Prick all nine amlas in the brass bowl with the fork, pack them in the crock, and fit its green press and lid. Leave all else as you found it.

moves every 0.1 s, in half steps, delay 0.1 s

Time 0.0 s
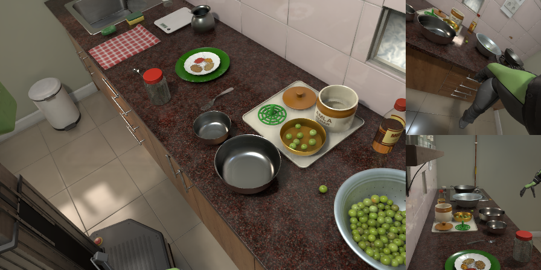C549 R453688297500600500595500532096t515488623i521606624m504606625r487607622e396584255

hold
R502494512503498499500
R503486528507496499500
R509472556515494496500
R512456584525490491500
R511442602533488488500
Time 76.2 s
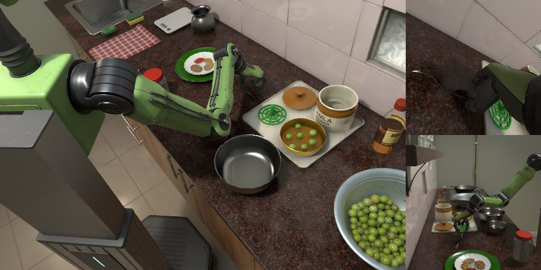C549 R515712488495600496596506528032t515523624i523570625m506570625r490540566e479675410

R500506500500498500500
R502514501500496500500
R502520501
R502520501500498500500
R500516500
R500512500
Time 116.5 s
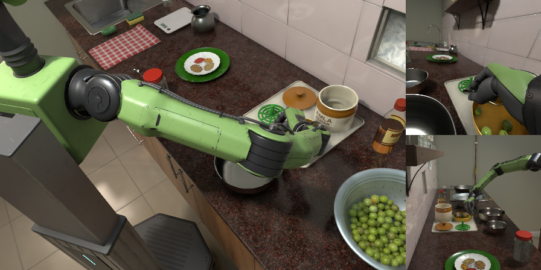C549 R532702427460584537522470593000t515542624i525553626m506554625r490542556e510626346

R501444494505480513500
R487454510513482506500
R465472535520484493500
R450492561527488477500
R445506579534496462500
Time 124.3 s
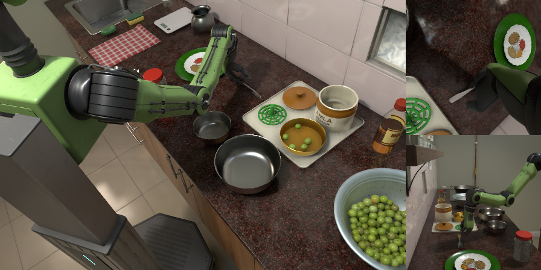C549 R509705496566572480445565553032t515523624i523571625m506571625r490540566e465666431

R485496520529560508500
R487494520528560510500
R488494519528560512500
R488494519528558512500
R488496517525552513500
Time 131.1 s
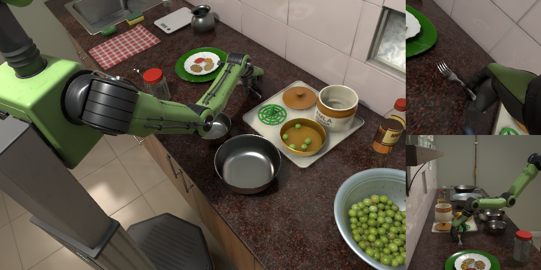C549 R515719496496600495564507577031t515523624i523570625m506570625r490540566e467672415

R500498500i501501501
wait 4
R500498500i499500500
hold
hold
hold
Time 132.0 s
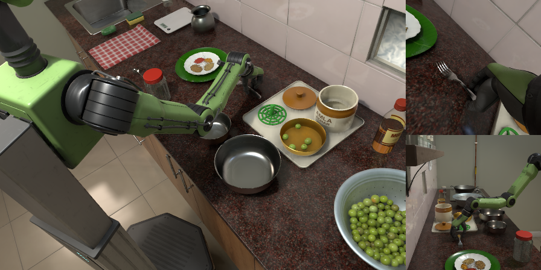C549 R515719496495600495564507577032t515523624i523571626m506570625r490540566e467672415

Rt501504500i498492500m498492501
Ri498484495m498484493
Ri498484495m499484493
Rt500502500i499484494m500485492
Ri499487495m501487493
Ri499487494m501488493
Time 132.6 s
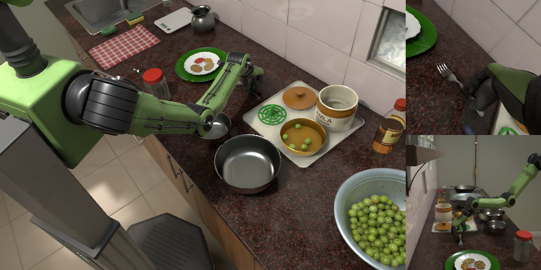C549 R515719496495600495564507577010t516526624i521552621m504551618r490540566e467672415

Rt500503500i499486492
Rt500507500i499486491
Rt501511498i499487491
Rt500503499i500499499
Rt500500499i500503503
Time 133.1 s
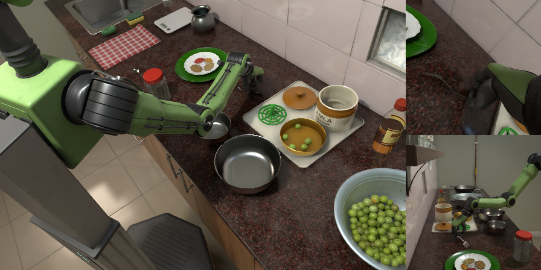C549 R515719496495600494564507577000t515528625i520536612m505542612r490540566e467672415

Ri500505504
Rt500499500i502524511m500519511
R500494500t500496500i503527510m500524511
R503490499i504526508m500524511
R509490493500502500500m502514505
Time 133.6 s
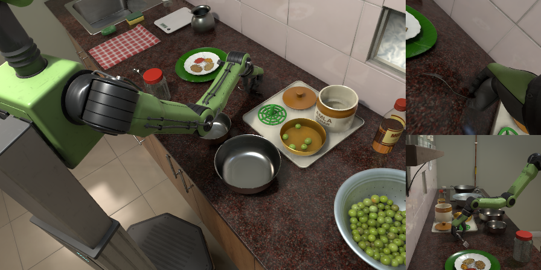C549 R515718495495600494564507577019t515526624i522560623m504560622r490540566e467672415

R514492488499502497500
R515496485499502497500
R514498487498504499500
R512500492
R509502495
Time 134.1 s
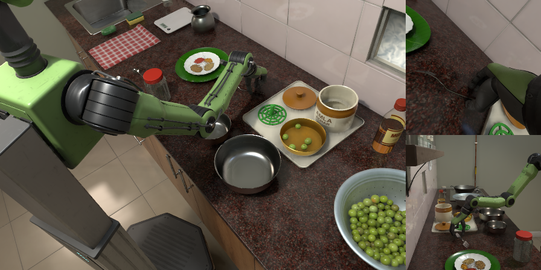C549 R519717492496600493566507575030t515524624i524569625m506569626r490540566e468672413

R503502497
hold
hold
R500504496500500500500t500505500i500495500m500495500
R499510491
R501512492i500495500m500494500
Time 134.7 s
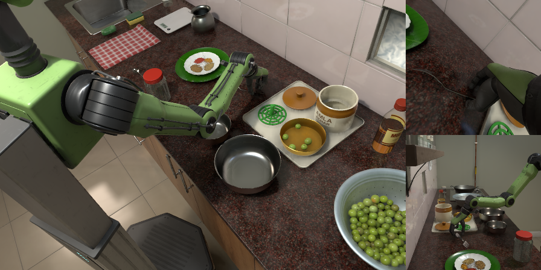C549 R520718491497600493566507575026t515526624i524567625m506567626r490540566e469672413

R500508496t500504500i500495500m500494500
R500504500500500500500i500495500m500494500
Rt499503500i500495500m500494500
Rt499503500i500495500m500494500
Rt500504500i500495500m500494500
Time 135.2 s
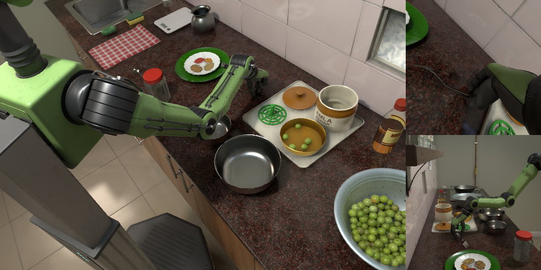C549 R520719491497600493566507575013t515531624i524560625m506558626r490540566e469673412

Rt500504500i500495500m500494499
Rt500504500i500494500m500495499
Rt500504500i500494500
Rt500505500
Rt500503499i499499499
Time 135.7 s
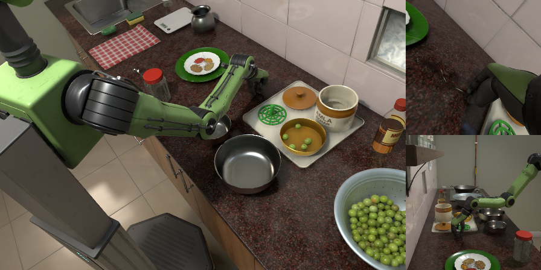C549 R520719491497600493566507575001t515536625i524552626m506552625r490540566e469673412

Rt501506498i499498498m500496498r500500498
Rt501507497i499498498r500500497
Rt501508498i499496499m500494498
Rr500500497
Rr500500497
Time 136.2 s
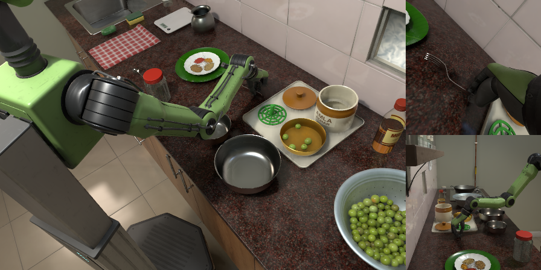C549 R520719491497600493566507575000t515538624i524551625m507551625r490540563e469673412

hold
Rr500501497
R500498500t501510496i499496498m499495497
R498490499t501517494i498493497m499492495r500501498
R501476498t502520492i498491496m499490494r500501498
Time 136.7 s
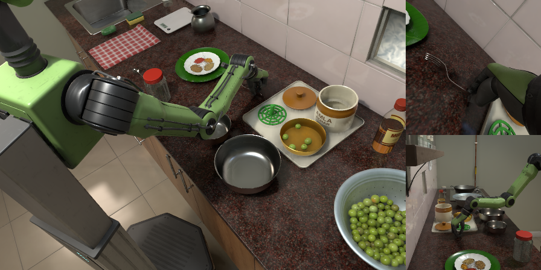C549 R520719491497600493566507575000t515538624i523550625m506550625r490541559e469673412

R503454497501500498500t502520492m499490494
R510430498501496494500i497490496r500501498
R518408493501488483500t501520492r500501499
R527392488500480474500i497491496r500501499
R529386482500472465500
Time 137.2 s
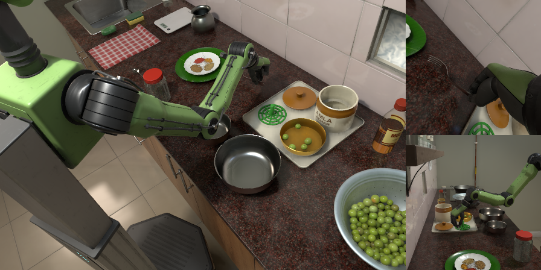C549 R523702490506600494562501578000t516538624i523550625m508549624r490543556e470672411

R526388481497470462500
R518416484496476468500
R510446491498484480500
R505474498498492488500
R503488499
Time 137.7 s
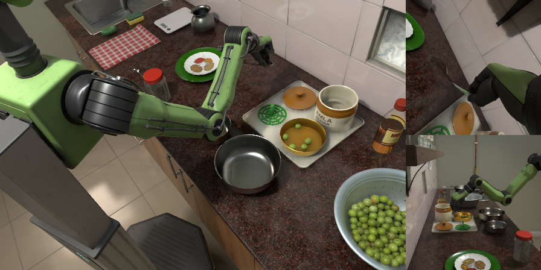C549 R529680486533594497543488590000t516538624i523550625m508549625r490543556e474671409

hold
hold
Rm497489495
hold
B500500499
B500500491
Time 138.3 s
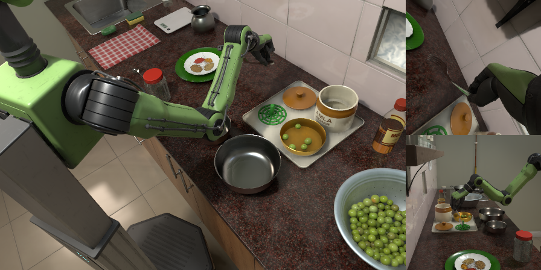C549 R529679486534594497542488590000t516538624i523550625m508549625r490543556e475671409

Ri498492497m497489493 B500500475
R501500498 B500500457
B500500443
R502500496m501493496 B500500435
B500500432
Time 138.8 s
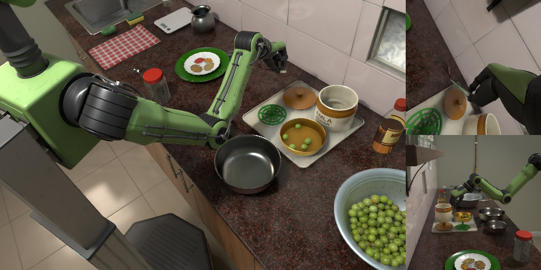C549 R541679469533594493552488584000t515538624i523551626m503548624r490543556e478671399

B500500436
B500500446
B500500460
B500500477
R498498504
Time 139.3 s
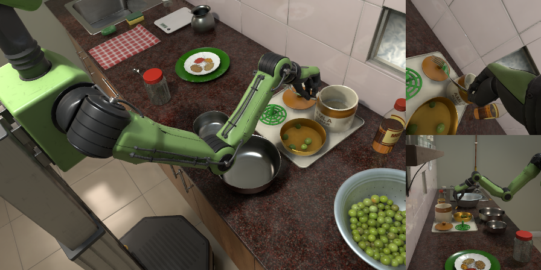C549 R557679434531594486569488571000t515539624i524551626m504549625r490543556e481671379

hold
hold
R500500500t500520492i498490496m501491495
hold
hold
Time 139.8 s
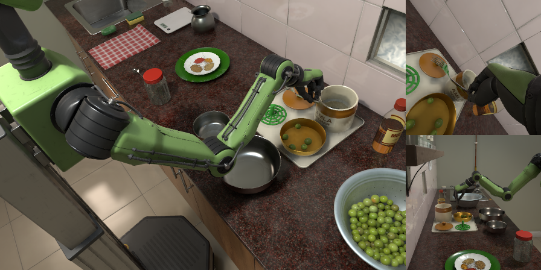C549 R558679432531594485570488571000t516539624i524551626m505549625r490543556e481671378

Rt499520492i497492497
Rm497490494
hold
hold
R502494494497494492500i497491496m503492496
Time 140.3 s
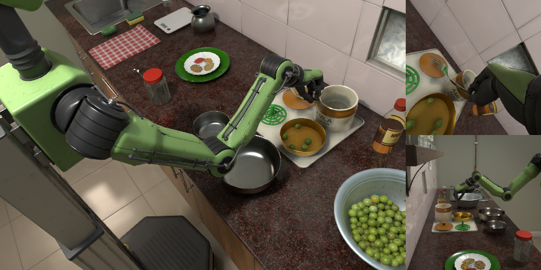C549 R558679432531594486570488571000t514539624i524551626m503549625r490543556e481671378

R505486489494488482500
R506476481487478468500
R507470475481470457500i498490496m499490494
R503466473477466451500
R500464474474466448500
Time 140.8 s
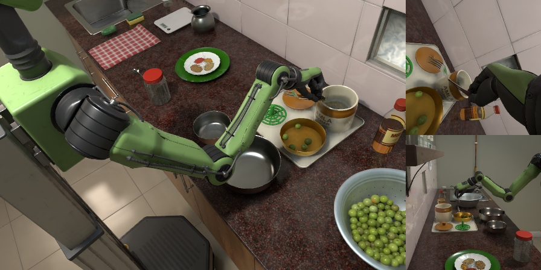C549 R560674429552584484555481581000t514539624i523551625m507550625r490543556e479674372

R495466476472468444500
R490470478471470446500t501519492i498492496
R486470481469470445500
R483472484467472445500
R478476484467474445500
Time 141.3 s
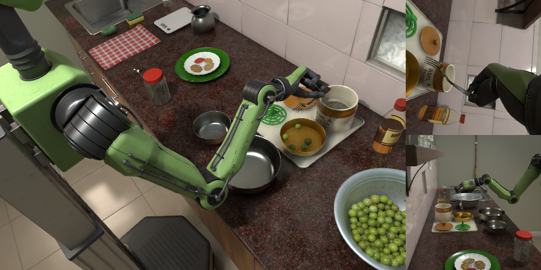C549 R560664423589544488520487597000t514539624i525550625m506550625r490543556e473681358

R478480486470478448500t502519492i497493497m499488493
R481498490476482459500
R486516492481488472500
R493524495489492485500i497491497m504491495
R498522499
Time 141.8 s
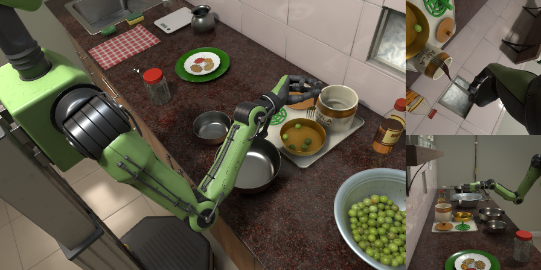C549 R555660420600503500500507600000t514539624i524551625m502549625r490543556e466684345

R500516500
Ri497490496m498489494
R500504500
hold
hold
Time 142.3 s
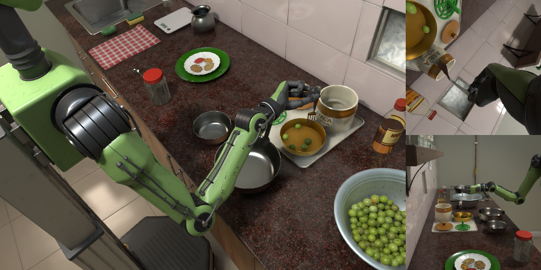C549 R555663420600500502498509600000t515539624i524551626m508550625r490543556e464684343

hold
Rt501526488i497487494m496485490
Rt502527487m496484490
Rt502528487i496487494
Ri495490496
hold
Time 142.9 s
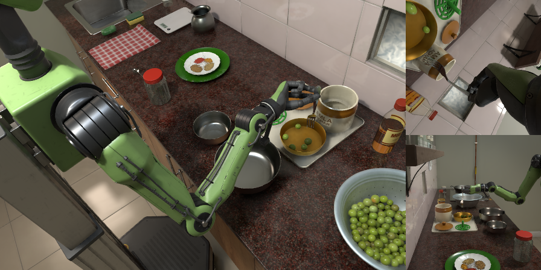C549 R555663420600501502498509600000t515539624i526549625m507550625r490543556e464684343

Ri496489495
Ri496487494r500497501
hold
Rm498484490r500497501
Rr500497502
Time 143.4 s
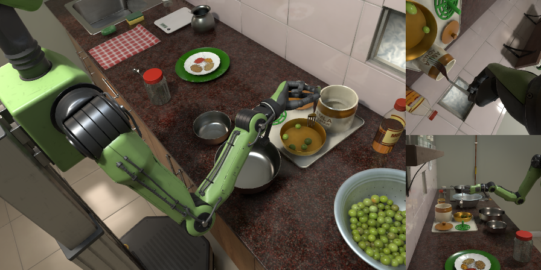C549 R555663420600501502498509600000t515539624i525550625m506550625r490540557e464684343

hold
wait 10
R497504501498504510500
R498522499497508518500
R500578500498502514500
R500620500498494504500
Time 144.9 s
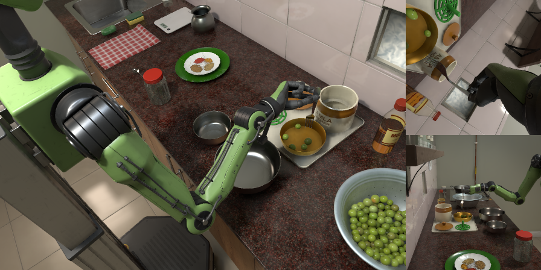C549 R555665419600507499500510600000t515539624i525550625m506550625r490538559e464685345

R499568497500496500500
R496478498
R492436503498500495500
R488422508497498486500
R496432509
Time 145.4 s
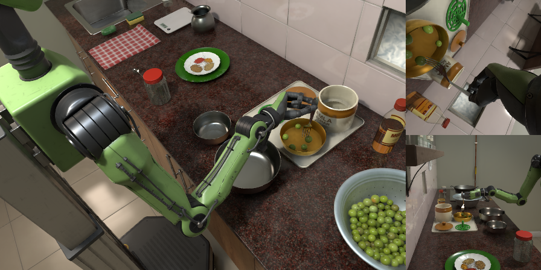C549 R554673420600507501498511599000t513539624i525550625m506550625r490538559e461686344

R508444512500502496500
R512464512500504500500
R508480508500502500500
R503492503
R500496500
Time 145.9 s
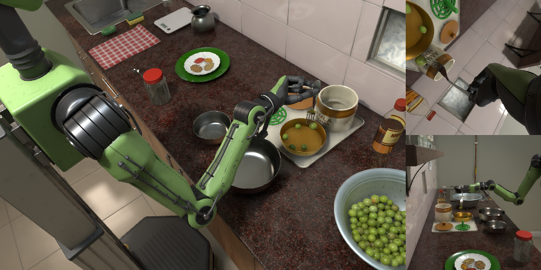C549 R555661422600503500500511599000t513539624i525550625m506550625r490538559e465684348

hold
hold
R508490506
R518476514503502499500
R535460530503504497500
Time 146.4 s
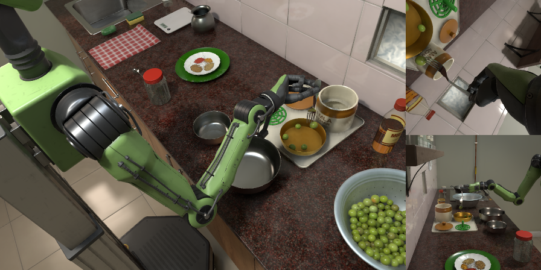C549 R556660422600502499500511599000t513539624i525550625m506550625r490538559e466684349

R551450544503504497500
R565456556503504497500
R573472564
R573488564502502501500
R567498561
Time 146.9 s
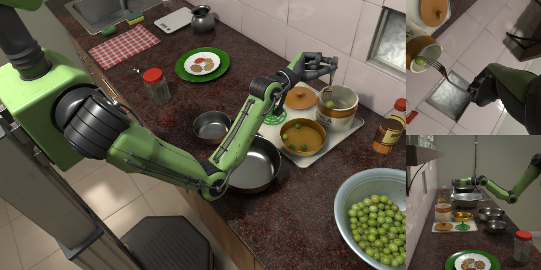C549 R570649434600500496504508600000t513539624i525550625m506550625r490538559e476678367

R548502545
R527502529
R512502514
R504500506
R501500503
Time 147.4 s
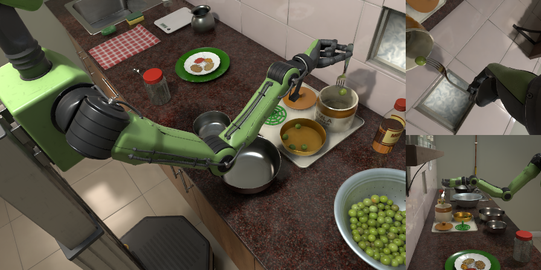C549 R582649444600501496504508600000t513539624i525550625m506550625r490538559e481671379

hold
hold
hold
R499514497
R501532494
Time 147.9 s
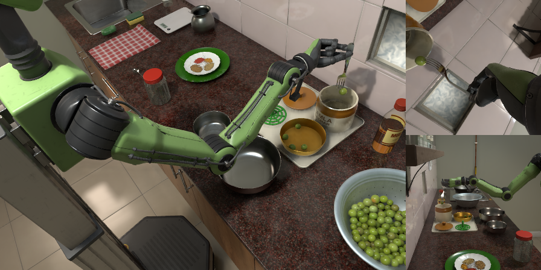C549 R582649445600501496504508600000t513539624i525550625m506550625r490538559e482670379

R503558488
R503576482
R502590479
R502584479501498498500
R500564485
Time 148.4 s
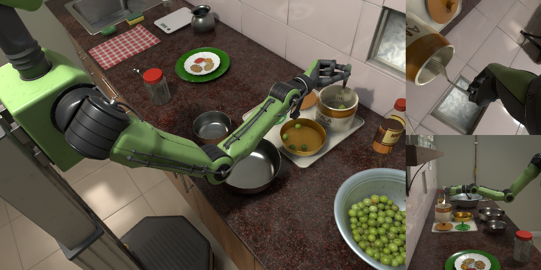C549 R583668441600501496503508600000t513539624i525550625m506550625r490538559e478674374

R501542487500500500500
R509520484
R515510476500502500500
R520502469500504500500
R520498467499504502500
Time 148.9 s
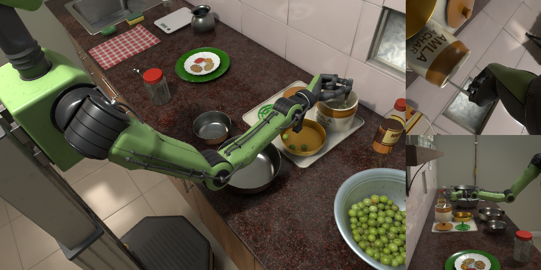C549 R585676435600500496504507600000t513539624i525550625m506550625r490538559e478676371

R513482480500504500500
R505470493
R499462506
R495458517
R490440535498498499500
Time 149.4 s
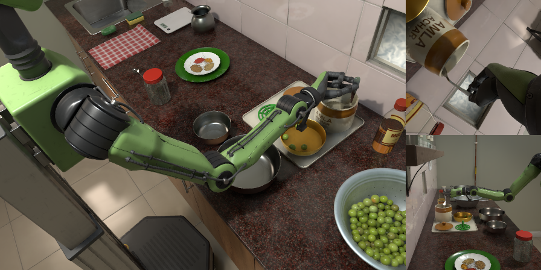C549 R587670433600500493506507600000t513539624i525550625m506550625r490538559e480675368

R481420544
R466414533498498499500
R450422509498498499500
R433446474501498498500
R420474442
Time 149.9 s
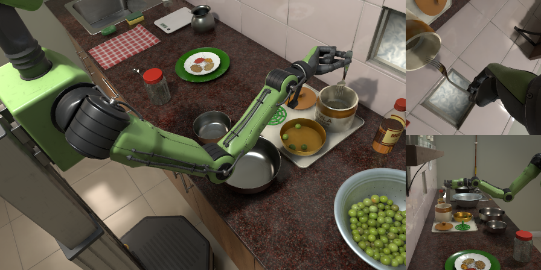C549 R578650439600500495505509600000t513539624i525550625m506550625r490538559e480673374

R415500424502498501500
R417516423
R427536427500496504500
R436552436501494507500
R452562449501494509500
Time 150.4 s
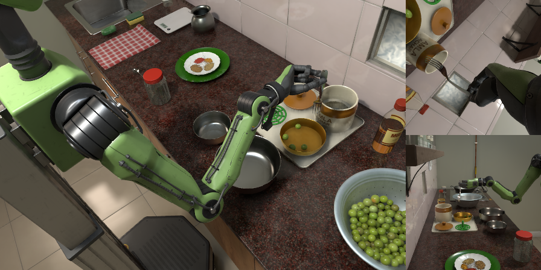C549 R557654421600502498502508600000t513539624i525550625m506550625r490538559e470682351

R466560464499494506500
R482544481500496504500
R494528493
R498516499
R500508500500500500500
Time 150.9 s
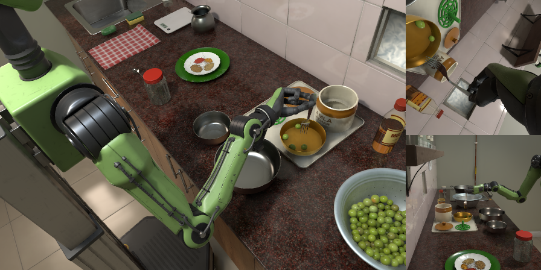C549 R551666414600506502497508600000t513539624i525550625m506550625r490538559e463683335

hold
hold
hold
R499502502497502501500
R499516502497502503500
R500572500497496503500
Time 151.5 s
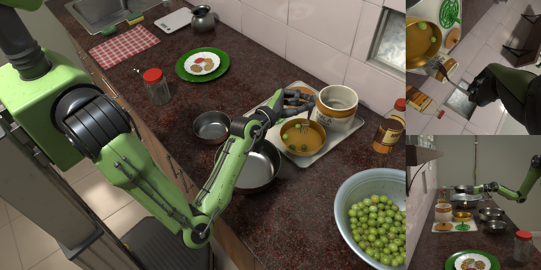C549 R551667414600507502497508600000t513539624i525550625m506550625r490538559e463683335

R501620498499492502500
R499566497500496500500
R496478498
R490438502499500493500
R489424506499496487500
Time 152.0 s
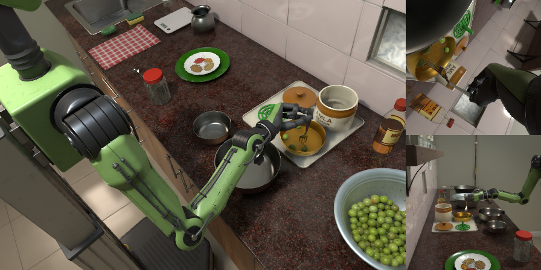C549 R551679414600508504495509599000t511539623i525549625m506551625r490538559e458685334

R496432509498500488500
R508444512500504496500
R512464514
R507482509500504500500
R503492503
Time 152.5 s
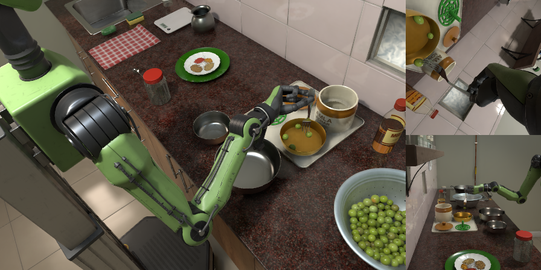C549 R551663417600501504496510599000t511539623i525549625m506551625r490538559e463684337

hold
hold
hold
R509486508503502499500
R523470518505504498500
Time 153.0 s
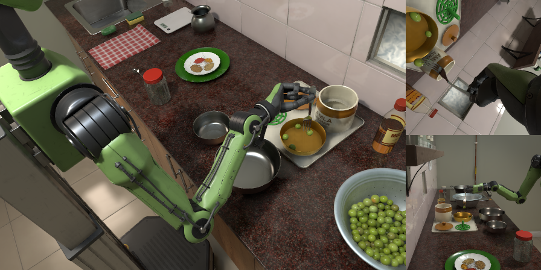C549 R551662417600501503497510599000t511539623i525549625m506551625r490538559e463684339

R542452533508506497500
R560444547511506496500
R576450565510506498500
R587466576507506499500
R587490581
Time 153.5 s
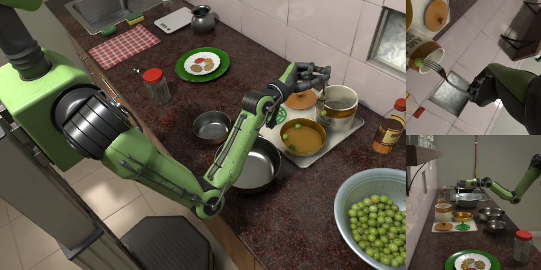C549 R564651427600499498502503600000t511539623i525549625m506551625r490538559e472681356

R579516580499500497500
R553552560497498492500
R527580538499494487500
R504604515501494483500
R493608501502494481500
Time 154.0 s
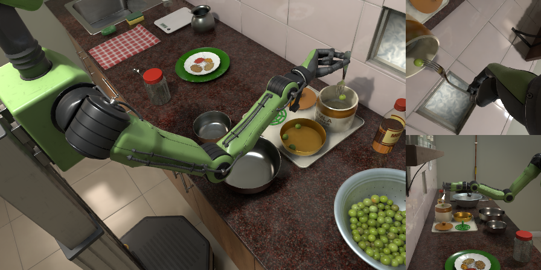C549 R581658444600493499502502600000t511539623i525549625m506551625r490538559e478674375

R490588498502496486500
R496556498501498492500
R513528501
R527510503500502500500
R537500505500504500500
